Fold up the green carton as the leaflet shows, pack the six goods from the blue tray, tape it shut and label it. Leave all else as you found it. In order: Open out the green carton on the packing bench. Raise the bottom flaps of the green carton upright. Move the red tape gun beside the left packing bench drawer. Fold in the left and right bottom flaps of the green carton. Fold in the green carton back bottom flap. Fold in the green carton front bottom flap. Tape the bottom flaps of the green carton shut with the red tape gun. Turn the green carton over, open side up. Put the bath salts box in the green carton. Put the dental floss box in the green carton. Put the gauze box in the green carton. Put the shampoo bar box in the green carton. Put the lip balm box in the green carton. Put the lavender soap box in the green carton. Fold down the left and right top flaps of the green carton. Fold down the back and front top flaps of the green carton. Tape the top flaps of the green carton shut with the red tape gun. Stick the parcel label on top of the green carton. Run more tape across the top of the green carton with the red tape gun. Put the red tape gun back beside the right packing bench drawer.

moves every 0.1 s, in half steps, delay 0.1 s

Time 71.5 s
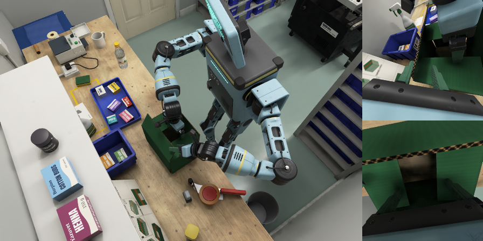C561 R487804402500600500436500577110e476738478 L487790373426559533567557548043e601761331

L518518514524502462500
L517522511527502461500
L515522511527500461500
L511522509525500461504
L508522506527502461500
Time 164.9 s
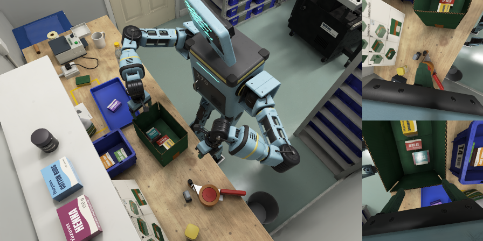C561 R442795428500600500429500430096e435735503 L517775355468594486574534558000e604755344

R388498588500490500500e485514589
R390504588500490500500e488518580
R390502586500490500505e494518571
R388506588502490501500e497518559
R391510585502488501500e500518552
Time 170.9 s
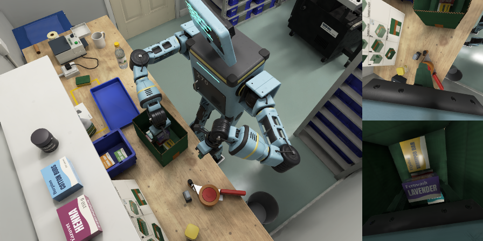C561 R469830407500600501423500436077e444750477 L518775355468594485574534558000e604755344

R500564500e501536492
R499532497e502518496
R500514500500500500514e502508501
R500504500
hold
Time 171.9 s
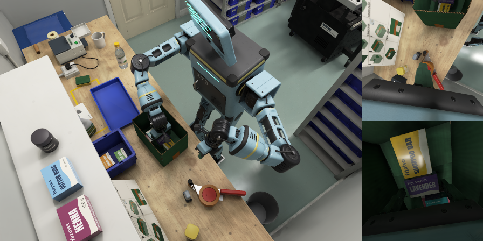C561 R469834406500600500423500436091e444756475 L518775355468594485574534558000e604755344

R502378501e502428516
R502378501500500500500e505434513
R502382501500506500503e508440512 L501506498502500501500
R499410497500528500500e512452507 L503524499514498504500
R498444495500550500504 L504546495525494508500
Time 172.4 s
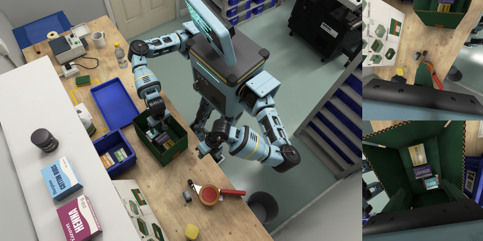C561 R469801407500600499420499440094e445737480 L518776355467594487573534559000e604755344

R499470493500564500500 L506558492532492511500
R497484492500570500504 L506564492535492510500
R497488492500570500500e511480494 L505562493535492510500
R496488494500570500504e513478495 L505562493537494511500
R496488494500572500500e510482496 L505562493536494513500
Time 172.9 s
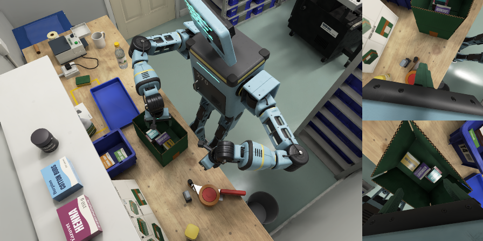C561 R468794405500600500400500498106e447731480 L519793353459590514566519572000e616761346

R497486492500572500504e510484496 L504562491534492512500
R497490492500572500500e511486494 L504564491535492510500
R497488492500566500500e512484496 L504554491532492511500
R497492497500540500500 L504534495521494507500
R498498499500514500500
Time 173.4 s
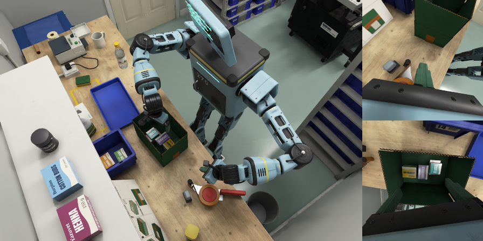C561 R467791403500600500419500558110e451726478 L520809351449577537560501580000e623765350

L500500500
hold
B500500499
L500500500 B497500489
B492499472
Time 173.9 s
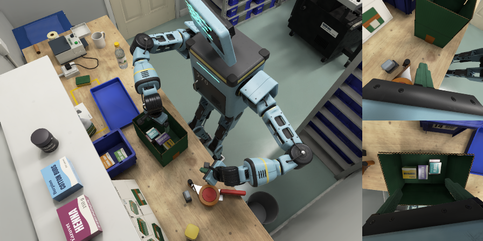C561 R466791403500600500420500560110e451726478 L520809351449577538560500580000e624766350

B487498455
B483498445
B482498442
B484498448
B489498460
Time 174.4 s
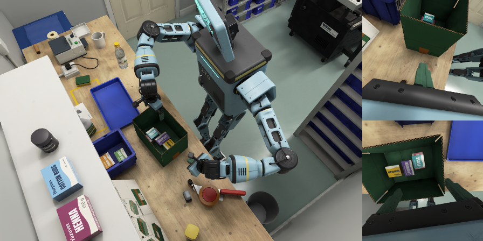C561 R460791426500600500433500574110e458726500 L504809365457577547574500568000e607766344

B495499479
hold
hold
hold
hold
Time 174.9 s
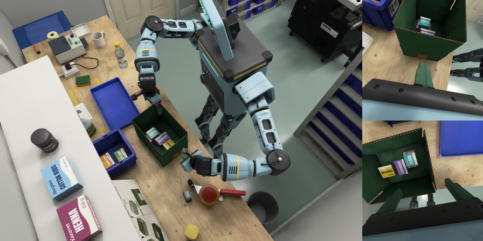C561 R459791432500600500437500577110e462726509 L499809369459577549577500564000e599766343

hold
hold
hold
R501506498 L496500505
R500536494500498500500 L478500532500498500500
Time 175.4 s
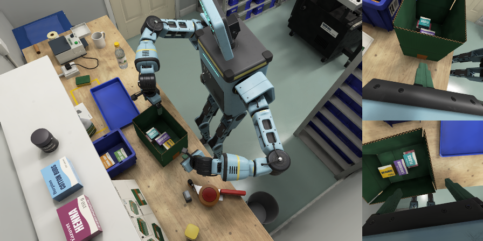C561 R459791432500600500437500577110e462726509 L499809369459577549577500564000e599766343

R500570489500496500500 L461500557
R505574483 L459502557
R514558476 L464500544
R531536463e515514459 L462504545
R542524450e526510448 L457512551
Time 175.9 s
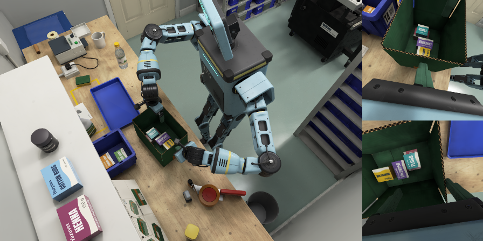C561 R461806428500600500435500576110e461734504 L489810381459577549577500564000e590769342

R543526449 L456526553
R539538453 L457544551
R532552459 L465560542
R525562467 L478564528
R516566478 L489552517e483516504
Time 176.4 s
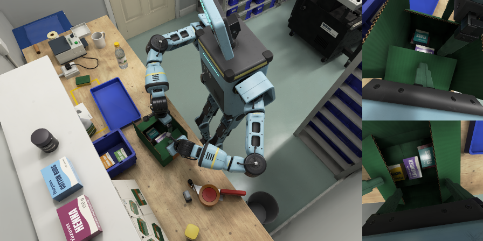C561 R472817416500600501435499576110e467740491 L479820393458577549576501565000e577775343

R506560490 L496530505503500499514
R502538496e501516492 L509486478502500501513
L524446454503500503530
L525426439503500508500
L519428434501500509538
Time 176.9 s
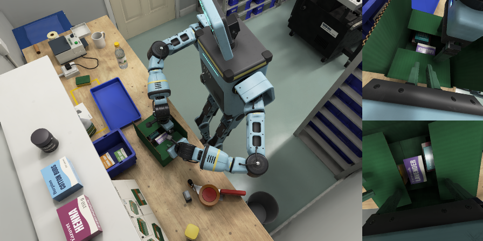C561 R473826414500600500435500576110e468746487 L481816389457575550576501565026e579774343

L508432430498500510500
R501504498 L495432429496500514514
L467434439490500518500
L448442452489500517500
L461466475492500510500
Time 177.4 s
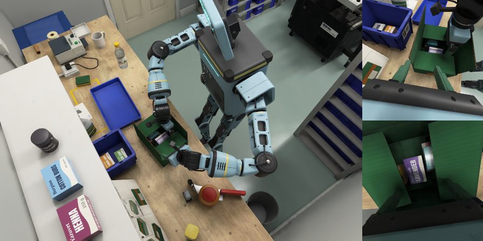C561 R473826414499600500435500576110e468746487 L478798371447571547575514564060e585769342

hold
L498498499
hold
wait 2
L501502498
hold
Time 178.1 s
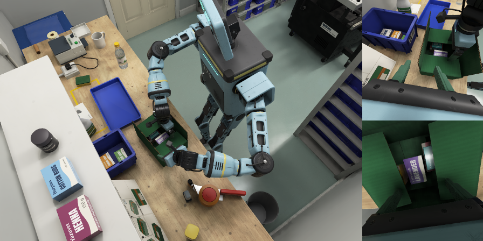C561 R473826414500600500435500576110e468746487 L475795369446571545575517564060e582768342

L501502498
hold
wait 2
L480524516e482502501
L461546531
L454554537
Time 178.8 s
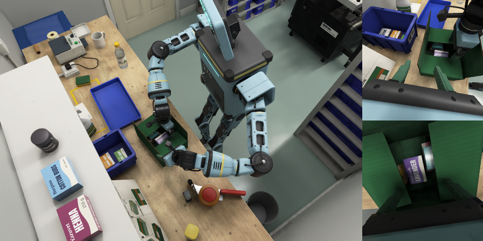C561 R473826414499600500435499576110e468746487 L472799371446571545575517564060e580769342

L458552532500500500480
L477532519
L495510507500500500470
L504500502
L504500502500500500474
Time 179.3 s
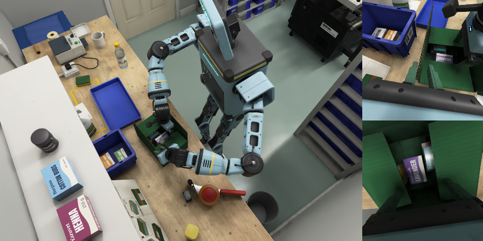C561 R473826414500600500435500576110e468746487 L466807377446571545575517564020e572773343

L503502503
L503502503
L501502503
L501502503498498504500
L506504507490498513500
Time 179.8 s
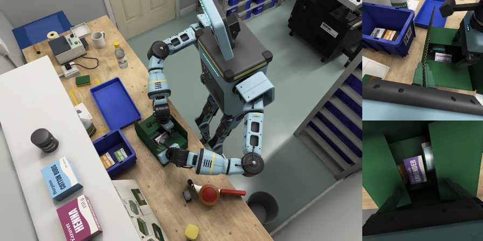C561 R473826414500600500435500576110e468746487 L467807378446571545576518562003e573773343

L511508509482496523500
L512510512478496528500
L512512512478496528500
L512514512478496528500
L512516512476496527500
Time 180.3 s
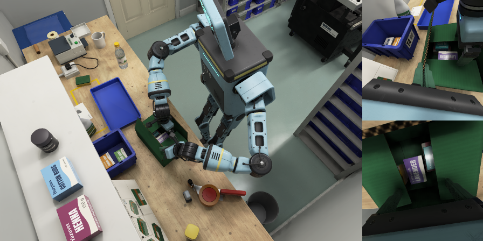C561 R473826414500600500435500576110e468746487 L470808380431564533569545557003e582773342

L511516509476496527500
L510514508478496526500
L506510507487498516500
hold
hold
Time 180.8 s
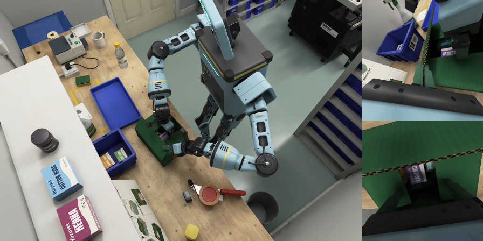C561 R473826414500600500435500576110e468746487 L473811383419554523558567547003e590774343

L501504503503496497515
L504508506505496493535
L509512510509498489500
L512514512515498485521
L514516512521498476500
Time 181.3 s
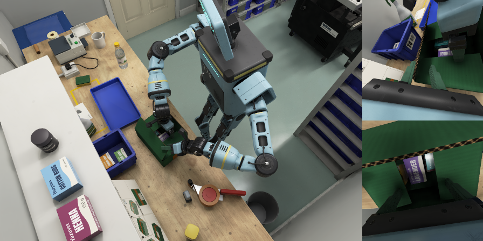C561 R473826414500600500435500576110e468746487 L474812384422557525561561551042e589774343

L517516516526500470500
L517520516529500467500
L516522513530500465500e477496499
L512520512531502463500
L511518511531502463504
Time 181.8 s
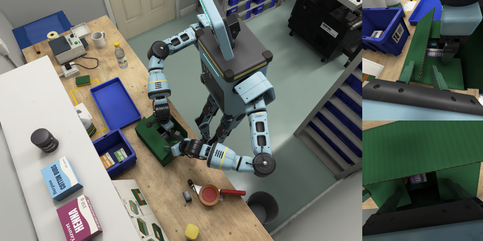C561 R473826414500600500435500576110e468746487 L478815388439569540573528562042e586773342

L508520508530502465500
L505522504528502464497
L503528503528500464500
L501532503527500466489
L497526497517500479500
